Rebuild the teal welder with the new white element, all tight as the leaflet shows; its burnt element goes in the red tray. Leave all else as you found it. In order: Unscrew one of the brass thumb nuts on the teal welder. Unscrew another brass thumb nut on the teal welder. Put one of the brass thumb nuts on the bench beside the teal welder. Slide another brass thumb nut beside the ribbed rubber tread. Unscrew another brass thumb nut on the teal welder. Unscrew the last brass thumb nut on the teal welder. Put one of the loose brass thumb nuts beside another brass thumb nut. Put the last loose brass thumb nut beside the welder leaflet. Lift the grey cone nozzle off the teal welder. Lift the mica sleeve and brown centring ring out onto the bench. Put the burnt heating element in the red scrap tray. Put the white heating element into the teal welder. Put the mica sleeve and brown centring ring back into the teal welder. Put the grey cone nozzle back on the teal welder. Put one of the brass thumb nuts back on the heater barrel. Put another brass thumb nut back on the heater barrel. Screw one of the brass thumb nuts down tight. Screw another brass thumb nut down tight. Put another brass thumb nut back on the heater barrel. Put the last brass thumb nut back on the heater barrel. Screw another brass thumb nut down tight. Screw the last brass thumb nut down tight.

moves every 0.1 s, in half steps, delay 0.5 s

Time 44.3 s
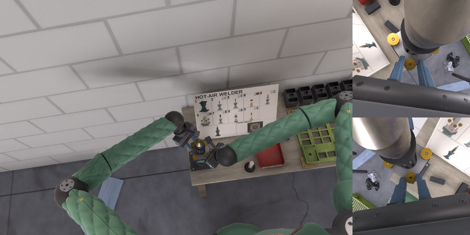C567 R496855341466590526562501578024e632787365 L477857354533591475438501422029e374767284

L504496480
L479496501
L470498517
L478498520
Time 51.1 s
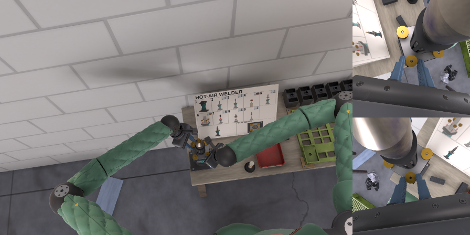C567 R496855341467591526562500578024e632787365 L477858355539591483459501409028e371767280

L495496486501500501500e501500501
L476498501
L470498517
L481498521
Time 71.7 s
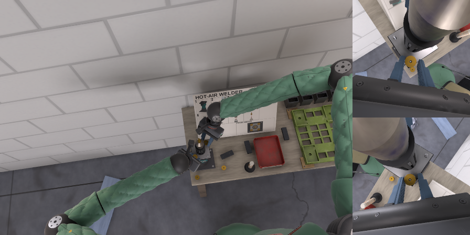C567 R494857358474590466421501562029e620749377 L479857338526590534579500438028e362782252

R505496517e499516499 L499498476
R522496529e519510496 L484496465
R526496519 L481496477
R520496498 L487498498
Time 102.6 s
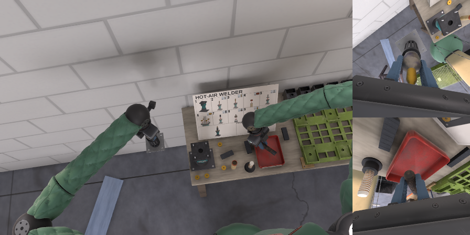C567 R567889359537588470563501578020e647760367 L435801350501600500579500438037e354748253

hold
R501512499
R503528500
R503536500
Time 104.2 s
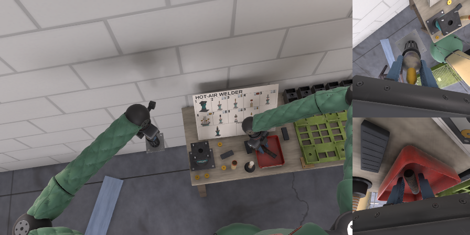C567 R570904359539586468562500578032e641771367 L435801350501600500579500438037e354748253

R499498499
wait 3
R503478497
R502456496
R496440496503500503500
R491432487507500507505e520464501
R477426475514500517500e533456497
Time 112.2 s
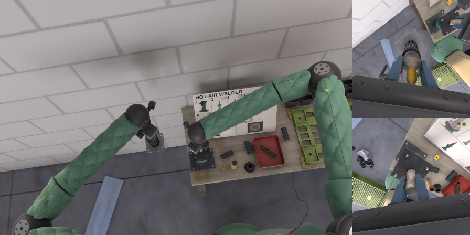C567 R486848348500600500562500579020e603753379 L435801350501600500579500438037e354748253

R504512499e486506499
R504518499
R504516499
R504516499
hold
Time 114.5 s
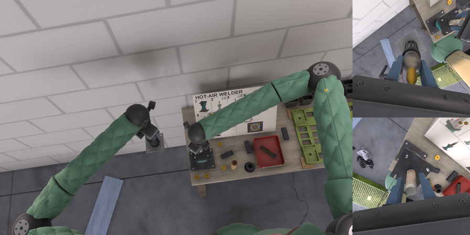C567 R487850348500600500562500579045e603753379 L435801350501600500579500438037e354748253

R503494497
R503476497
R504454499
R504442499
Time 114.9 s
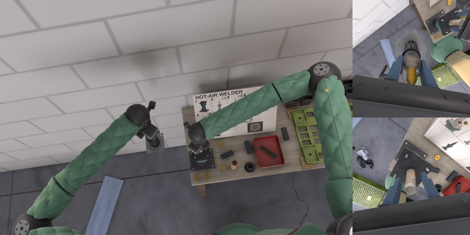C567 R487850348500600500562500579044e602753379 L435801350501600500579500438037e354748253

R512446495e504472502
R540474476e524484499
R574510459
R591536454
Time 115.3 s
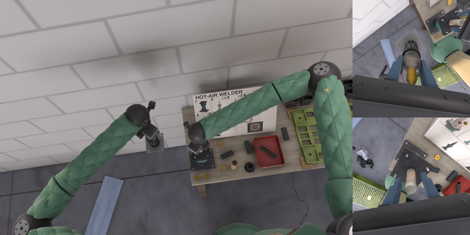C567 R487848348500600500562500579044e603752379 L435801350501600500579500438037e354748253

R594546457
R592558461e561534487
R586564469e557532485
R580572477
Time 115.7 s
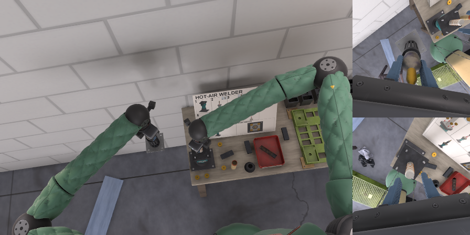C567 R490839346500600500562500579044e607746379 L435801350501600500579500438037e354748253

R575582487
R562590502
R550592513501502499500e529544484
R529576517e509532492
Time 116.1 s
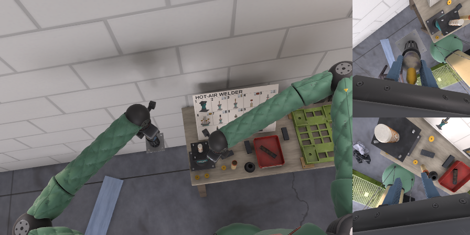C567 R509849337499600500562500579044e622752376 L436801350500600500579500438037e354748253

R515556516500500500500e497526494
R504528507e496514498
hold
hold
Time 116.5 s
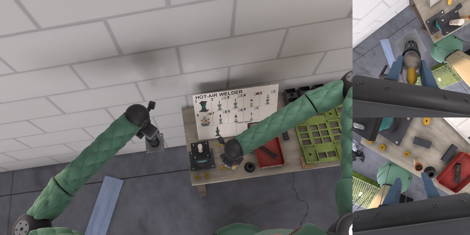C567 R524867335500600500562500579044e634762372 L435801350501600500579500438037e354748253

hold
hold
R503500500
R503510500
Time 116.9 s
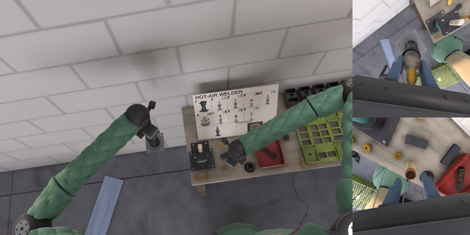C567 R528879338500600500562500578044e635767370 L435801350501600500579500438037e354748253

R501520499
R500532497
R501544499
R503550497e482528498
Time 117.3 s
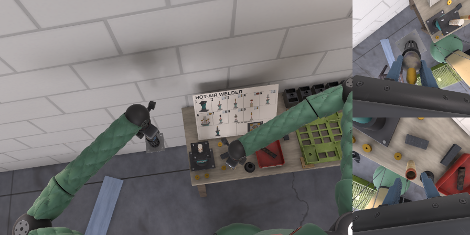C567 R528879338500600500562500578044e635767370 L435801350501600500579500438037e354748253

R501548499
R503538497
R504526499
R503512497
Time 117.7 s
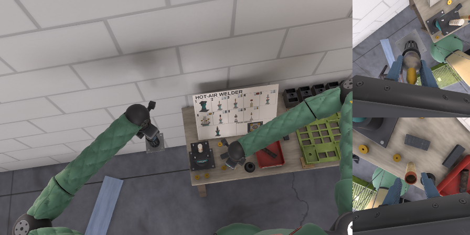C567 R528885338500600500562500578044e634770370 L435801350501600500579500438037e354748253

R503502497
hold
R501498499500500500468
hold
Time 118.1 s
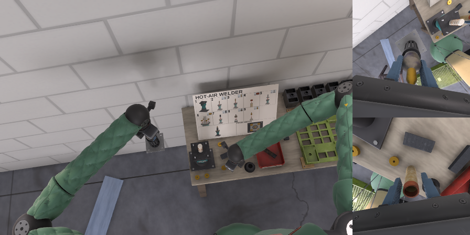C567 R528895338500600500562500578044e632776369 L435801350501600500579500438037e354748253

hold
hold
hold
hold
R504478499
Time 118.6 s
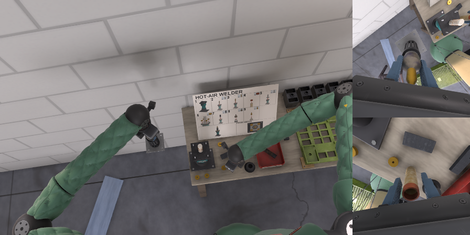C567 R528896338500600500562500578044e632777369 L435801350501600500579500438037e354748253

R504456499
R513430499e515456508
R521412499e528442507
R518398502e530438505
R507396504e518438508
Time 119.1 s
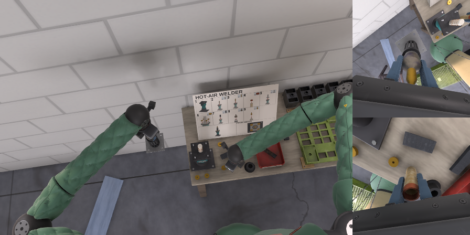C567 R528896338500600500562500578027e632777369 L435801350501600500579500438037e354748253

R488394508
R473396509
R457402510e470448517
R449404512e457450518
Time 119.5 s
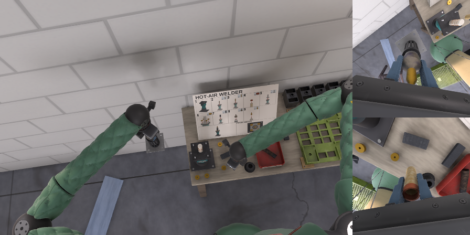C567 R530882338500600500562500578027e637768370 L435801350501600500579500438037e354748253

R439410513e444454519
R432418512
R426422514
R422426516
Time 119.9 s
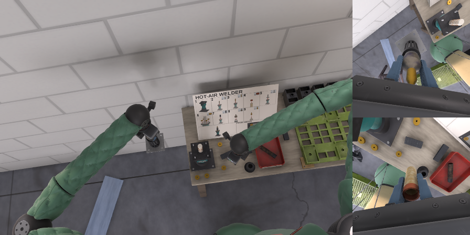C567 R528861340500600500562500578027e639756371 L435801350501600500579500438037e354748253

R419434513e424468516
R417440514
R417450514
R429462512
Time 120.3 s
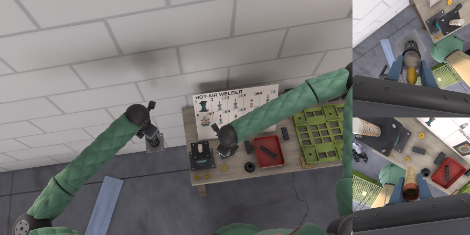C567 R515842343500600500562500578027e629745375 L435801350501600500579500438037e354748253

R456490505
R483510502
R500514500
hold
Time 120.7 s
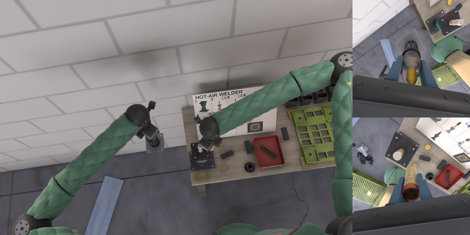C567 R497828346500600500562500578027e614738378 L435801350501600500579500438037e354749253

hold
R503496497
R502498496
R502504496
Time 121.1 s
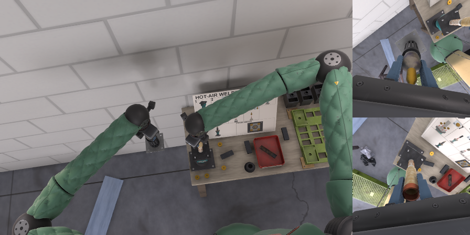C567 R486825348501600500562500578027e605737379 L435801350501600500579500438037e354749253

R503512497
R503514497
R503514497
R503508497
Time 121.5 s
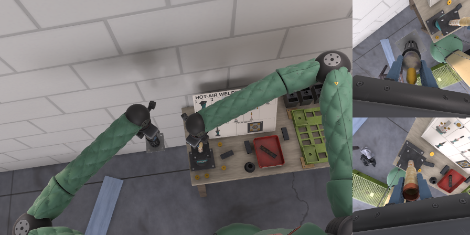C567 R487826349500600500562500578027e604738379 L435801350501600500579500438037e354749253

hold
hold
R504516499e492512500
R504538499e489522500
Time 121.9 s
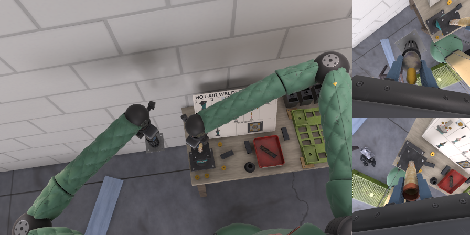C567 R486828348500600500562500578027e604740380 L435801350501600500579500438037e354749253

R504552499
R501554499
R501552499
R503546497
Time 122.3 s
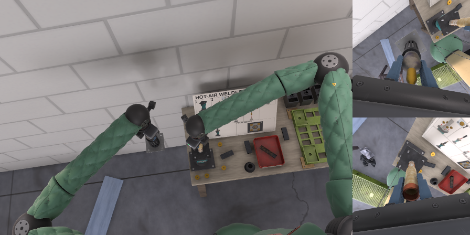C567 R486830348500600500562500578027e604740379 L435801350501600500579500438037e354749253

R503534497
R503518497
R503506497
R503500497501500501520
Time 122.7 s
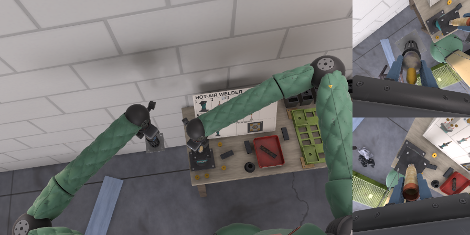C567 R486840348500600500562500578027e602746379 L435801350501600500579500438037e354748253

hold
R503498500500500500500
Re490496501
hold
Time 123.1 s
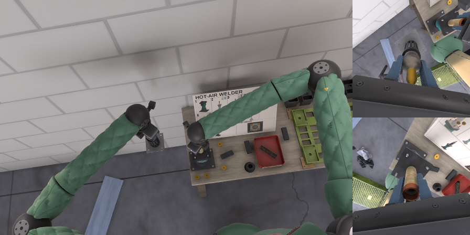C567 R486848348500600500562500578027e602751379 L435801350501600500579500438037e354748253

R503496497
hold
hold
hold
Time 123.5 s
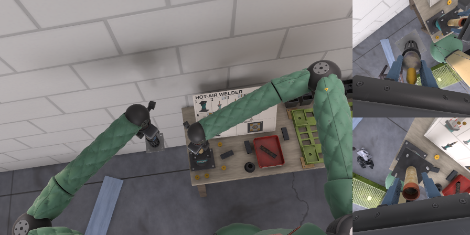C567 R487848348500600500562500578047e602751379 L435801350501600500579500438037e354748253

R501476499
R501452499
R503440497
R507438499500500500497 L507494499
R528444515501498501500 L527494500
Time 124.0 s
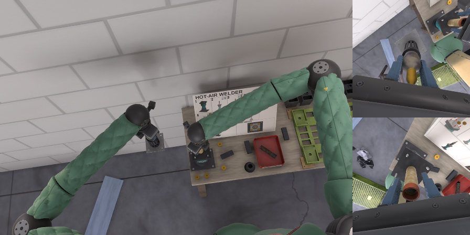C567 R487848348500600500562500578047e601750379 L435801350501600500579500438037e354748253

R550458533504496504500e562474497 L551494499e517504542
R569494545505494509500e584490493 L584494499e525506559
R576530552508492512500 L606494497e534508575
R566566545509490513500 L615498494e538510579
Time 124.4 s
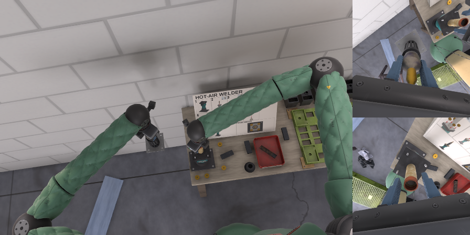C567 R487841348500600500562500578047e603746379 L435801350501600500579500438037e354748253

R551582537511490515495 L616498493
R539596530511488517500 L615498491
R530598524511488517500e546564482 L609500491
R525602518511488517500e535566481 L597504492
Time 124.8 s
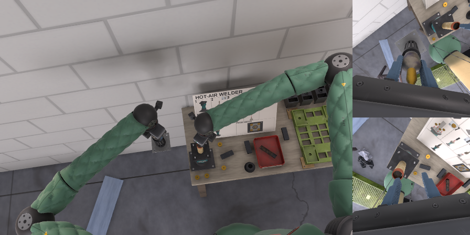C567 R495833354497600503560500580047e616740378 L445801350501600501579500438037e357749260

R515600513511488517500e525566482 L577506494
R514606509511490517500e518572481 L545512496
R510608507509490519497e512572481 L517516498
R505608506508490517500 L499512496
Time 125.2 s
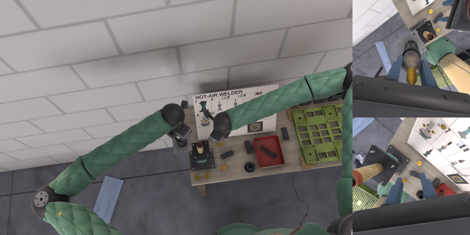C567 R507850363485599509554500584039e631750374 L469802349500600500579500438037e366751277

R501602504507492513500
R500580500505494509500 L497496497
R501560499504496507500e486540491
R500530500e485520498
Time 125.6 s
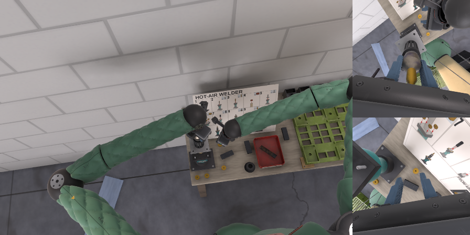C567 R511872367473595514546500589039e638763370 L486804348500600500579500438037e375753289

hold
R499498496
hold
hold
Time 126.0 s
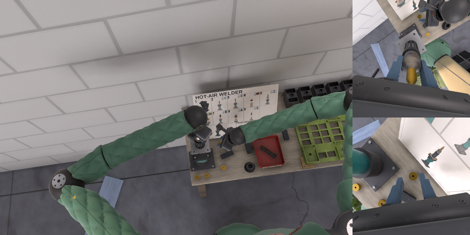C567 R512894368463591516540500592036e641778365 L486806348500600500579500438037e375754289

hold
R497498497
L497496497
R497498497
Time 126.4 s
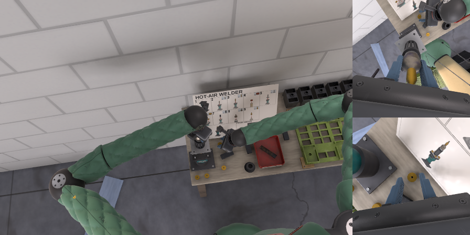C567 R512898369461590517540500592036e640780365 L486806348500600500579500438037e375754289

hold
hold
hold
L500502494
L502508493
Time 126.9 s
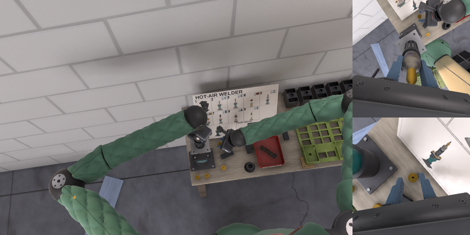C567 R512898368461590517540500592036e640781365 L486806348500600500579500438037e375754289

L500510494
L500508497
L500504497
hold
hold
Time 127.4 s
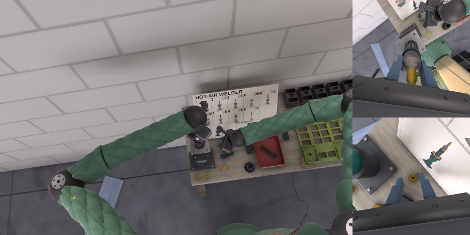C567 R512898368461590517540500592036e640781365 L485807348500600500579500438037e375755288

hold
L500498497
L499492496
L499490496
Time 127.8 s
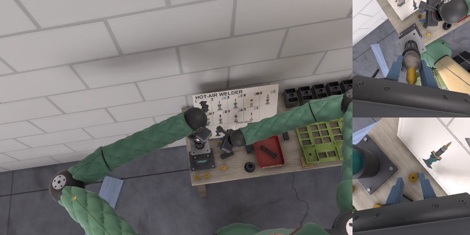C567 R512898368461590517540500592036e640781365 L486809347500600501579501438037e375756288

L499492496
L500500494
R500496497 L502506496
L500504497
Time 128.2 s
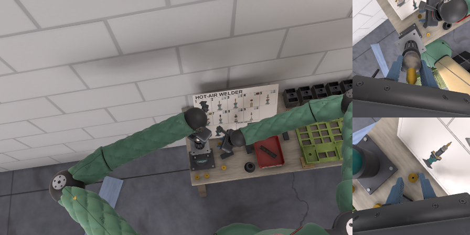C567 R512898368461590517540500592036e640781365 L486809347500600501579500438037e375756288

hold
hold
hold
L500498497
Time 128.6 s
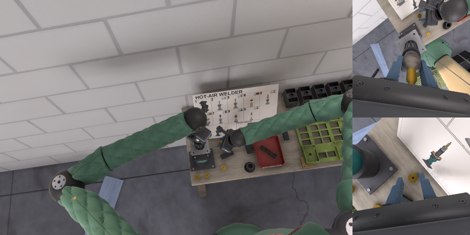C567 R512898368461590517540500592036e640781365 L485809347500600501579500438037e374756288

L500492497
hold
hold
L500500494
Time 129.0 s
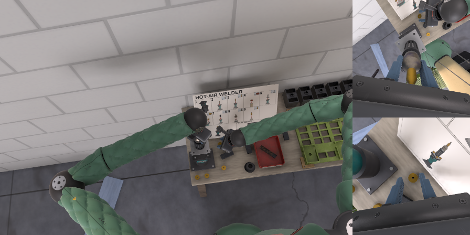C567 R512898368461590517540500592036e640781365 L485809347501600501579500438037e374756288

L500504494
L499504496
hold
hold
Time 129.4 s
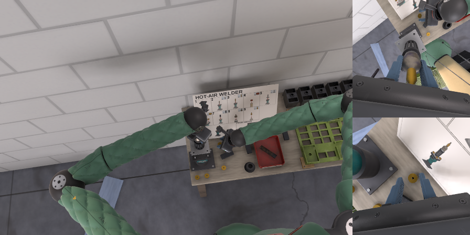C567 R511898369461591517540500592036e640781365 L485808347500600500579500438037e375756288

hold
L500496497
L502492496
L502490496
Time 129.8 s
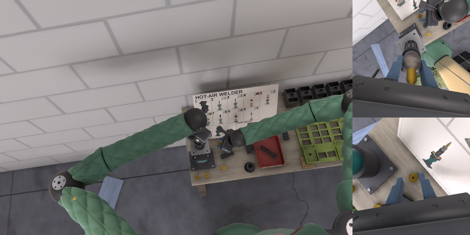C567 R512898368461590517540500592036e640781365 L485809347500600501579501438037e374756288

L500492497
L500500497
L502506496
L500504497
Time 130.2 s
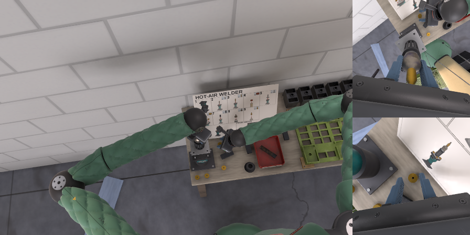C567 R511898368461591517540500592036e639781365 L485809347500600501579500438037e374756288

hold
hold
L499496496
L499492496
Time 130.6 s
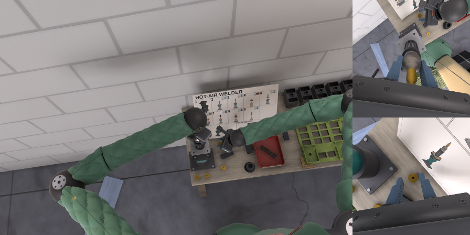C567 R512898368461590517540500592036e640781365 L485809347500600501579500438037e374756288

L500490497
L501492499e501494504
L501500499
L500506497
